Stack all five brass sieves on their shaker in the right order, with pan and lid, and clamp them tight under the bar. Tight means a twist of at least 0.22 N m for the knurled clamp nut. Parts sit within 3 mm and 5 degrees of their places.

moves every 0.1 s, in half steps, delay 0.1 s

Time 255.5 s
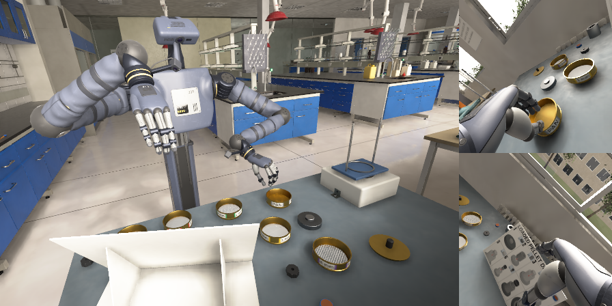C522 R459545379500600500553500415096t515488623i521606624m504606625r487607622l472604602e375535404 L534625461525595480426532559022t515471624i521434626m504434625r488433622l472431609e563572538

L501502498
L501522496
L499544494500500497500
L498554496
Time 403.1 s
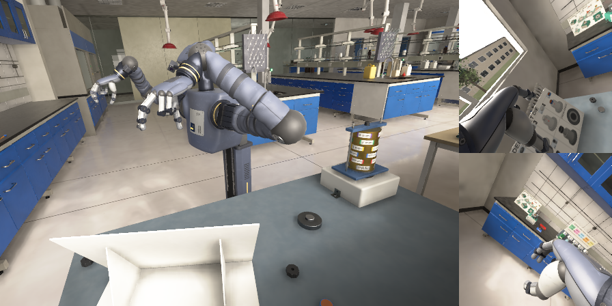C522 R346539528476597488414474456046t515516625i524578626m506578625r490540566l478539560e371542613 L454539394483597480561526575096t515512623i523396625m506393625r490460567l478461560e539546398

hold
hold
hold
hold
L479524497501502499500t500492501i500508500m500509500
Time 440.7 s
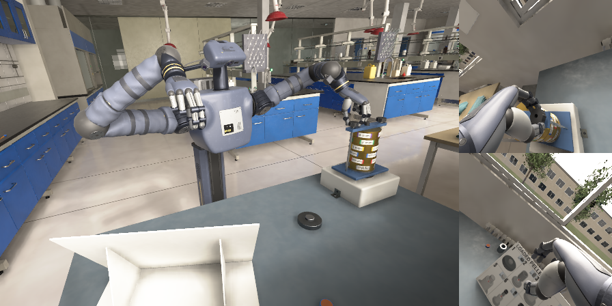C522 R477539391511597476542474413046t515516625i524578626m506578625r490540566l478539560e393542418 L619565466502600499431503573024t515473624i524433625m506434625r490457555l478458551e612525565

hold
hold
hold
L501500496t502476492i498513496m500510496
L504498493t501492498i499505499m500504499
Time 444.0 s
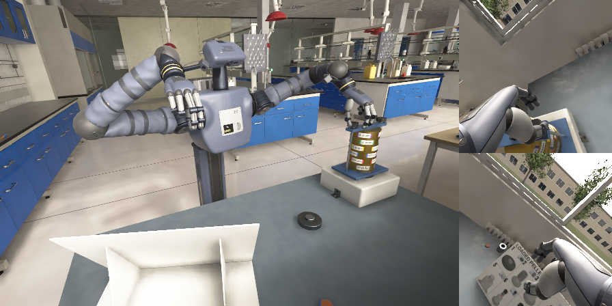C522 R477539391511597476541474413046t515516625i524578626m506578625r490540566l478539560e393542418 L620565462502600497439503579043t526482624i524424625m506424625r490460566l479461560e613527564

L548504497t491503500
R504500498 L538502475t490495500
L514502457t492490500
R498502496 L491500450t496487500
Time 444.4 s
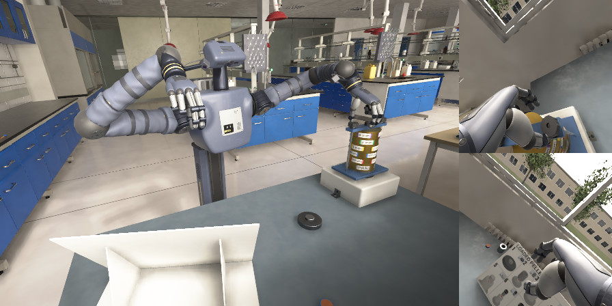C522 R478539392511596476542474413046t515516625i524578626m506578625r490540566l478539560e394542418 L628565462501600498439503579056t512495624i524424625m506424625r490460566l479461560e613525561

L468500464t503486500
L452500482t511488500
L449502506t514497501
L462502528t513507502
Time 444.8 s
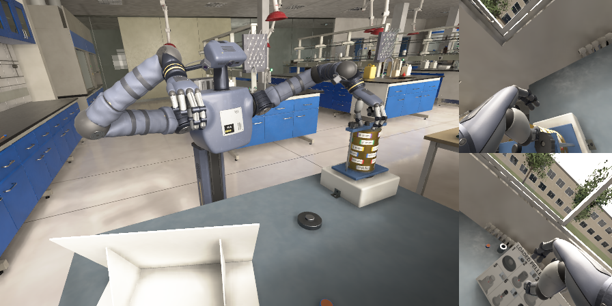C522 R478539391511597476542474413046t515516625i524578626m506578625r490540566l478539560e393542418 L623565455501600497440503580032t509471622i524424625m506424625r490460566l479461560e613523558

L490504542t508511502
L515504543t503512502e498512538
R506498502 L535504536t498511501
L544504520t494508501
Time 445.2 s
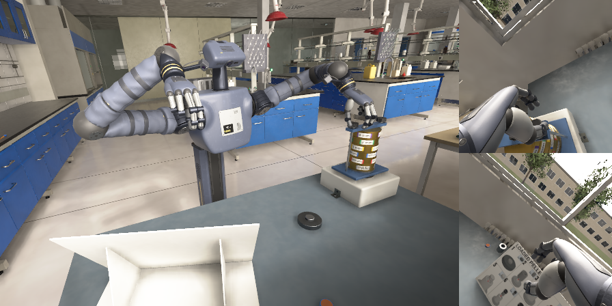C522 R477539391511596476541474413046t515516625i524578626m506578625r490540566l478539560e393542418 L621565463502600497439503579042t526481624i524424625m506424625r490460566l479461560e613526565

L545504494t493503500
L538504472t491496500
R503502497 L517504456t492489500
L493502451t496483500
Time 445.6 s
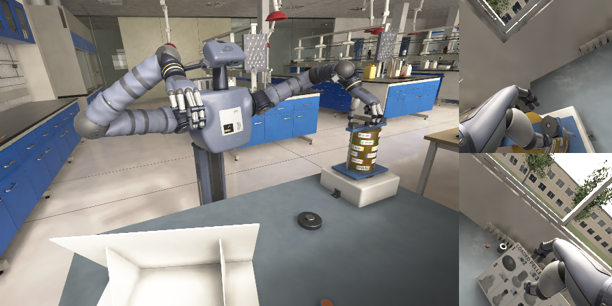C522 R477539392511596476542474413046t515516625i524578626m506578625r490540566l478539560e393542418 L628565462501600498439503579058t513497624i524424625m506424625r490460566l479461560e613526561

L468500461t503482500
L452500479t511485500
L451502504t514495501e495488503
L462504528t512505502
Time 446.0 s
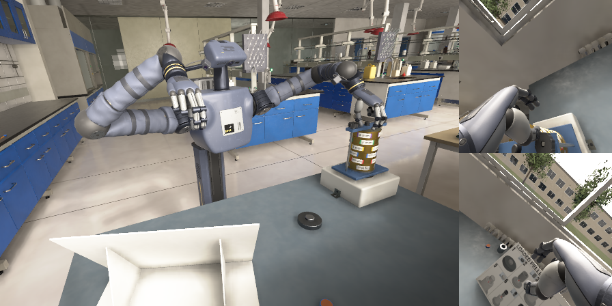C522 R478539391511597476542474413046t515516625i524578626m506578625r490540566l478539560e393542418 L623565455501600497440503580032t510471622i524424625m506424625r490460566l479461560e613523558

L487502545t507509502
L507504549t503510502
L507504541t498511501
L499504528t494509501
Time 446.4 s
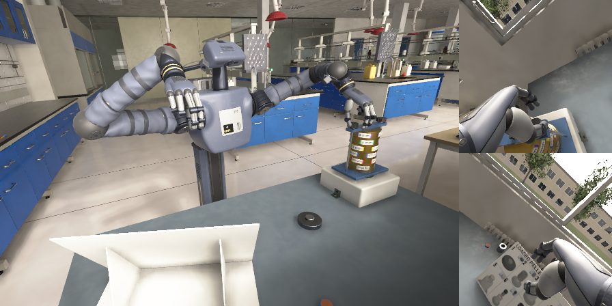C522 R477539391511597476541474413046t515516625i524578626m506578625r490540566l478539560e393542418 L620565463502600497439503579039t524478624i524424625m506424625r490460566l479461560e613526565

L497500516t492506500
Lt495501500
L499500499t497499500
L497500497
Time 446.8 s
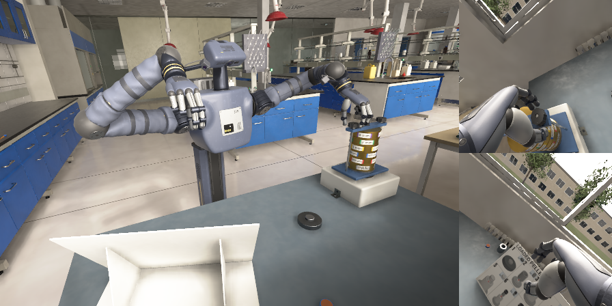C522 R477539391511597476542474413046t515516625i524578626m506578625r490540566l478539560e393542418 L619565466502600497439503579046t516485625i524424625m506424625r490460566l479461560e612527567

L499500499
L500500500t500499500
Lt500495500i500504500m500504500
Lt500494500i500505500m500505500
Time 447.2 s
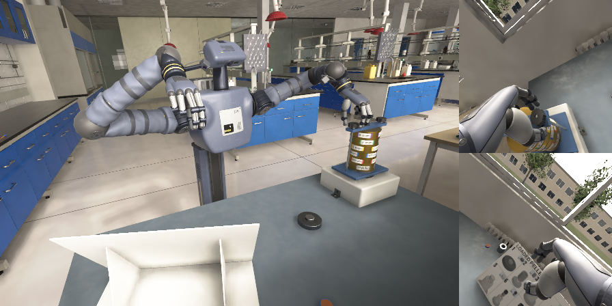C522 R477539391511597476542474413046t515516625i524578626m506578625r490540566l478539560e393542418 L619566466502600498439503579043t515482625i524424625m506425625r490460566l479461560e612527567

hold
Lt500495500i500504500m500505500
Lt500495500i500504500m500505500
Lt500495500i500504500
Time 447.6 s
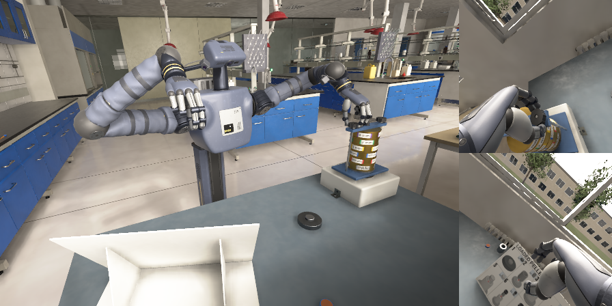C522 R477539391511597476542474413046t515516625i524578626m506578625r490540566l478539560e393542418 L619566466502600498439503579030t515476625i524430625m506431625r490460566l479461560e612527567

Lt500499500i500504500m500505500
Li500504500m501500500
Lt500498499i499500500m500501500
Lt501484496i499505499m500506498r500500499l500499499
Lt502471491i499511497m499513495r500500497l500500497
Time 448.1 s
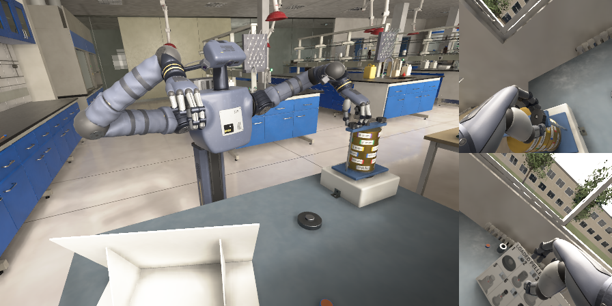C522 R477539391511597476542474413046t515516625i524578626m506578625r490540566l478539560e393542418 L619566466502600498439503579027t515475624i523433625m506432626r490460566l479461559e612527567

Lt503468489i499514496m499515494
L500500500500506500500i498514496r500500497l501500497
R500500500 L501500499500540500500t503469488i498514495m500516493r500500497l501499497
L503502500500574500500t503468488i498515495m500517493
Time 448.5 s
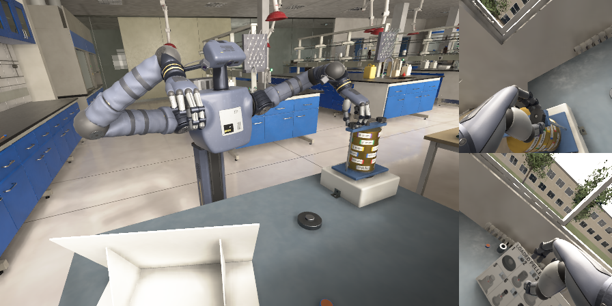C522 R477539391511597476542474413046t515516625i524578626m506578625r490540566l478539560e393542418 L619566466501600498449502586024t516473624i523435625m505433625r490460562l479461556e613529568

L503502500500590500500t503466486i498515495r500500497l500500498
L501502499500594500500t502465486i498516495m500517493r500500497l500500498
L501502499500596500500l500500498
L501502499500598500500r500499498l500499498
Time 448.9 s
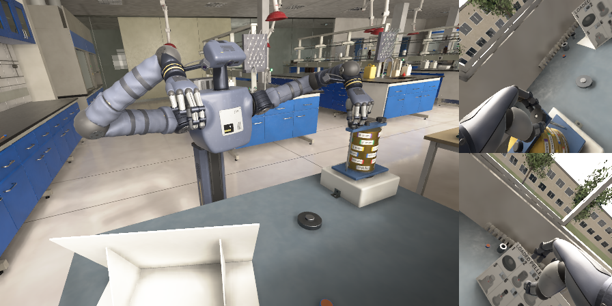C522 R477539391511596476542474413046t515516625i524578626m506578625r490540566l478539560e393542418 L619566466500600498514502599023t518472625i524435625m506434625r491460558l479460553e615535567

L501502499500600500500
L500502497499600501500
L499502499499600501500t499466485i497516494r499499499l500499499e510496410
L499502499500602500500
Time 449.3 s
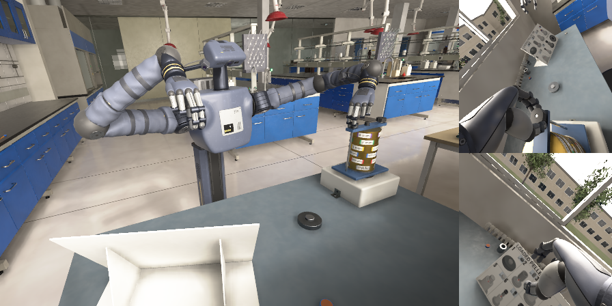C522 R477539391511596476542474413046t515516625i524578626m506578625r490540566l478539560e393542418 L619566466498600497576503564023t519472625i525434625m506434625r490459557l479459552e617536553

L499502499503602500500
L497502497503598500500t498466486r500498499e489488394
L497502497501568501500
hold
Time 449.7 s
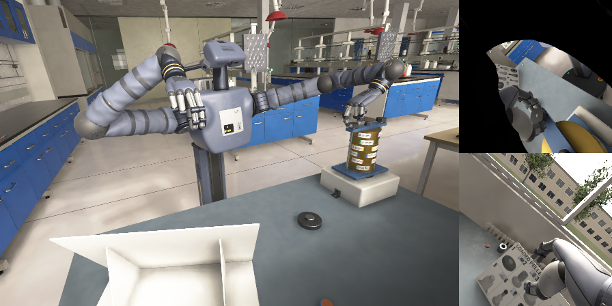C522 R477539391511597476542474413046t515516625i524578626m506578625r490540566l478539560e393542418 L619566466497600499600503506023t520472624i524434625m506434625r490457556l478459551e616534534

L497502500501508499500t495466486
hold
hold
L497502500501484501500t497471489i498514496m500514494
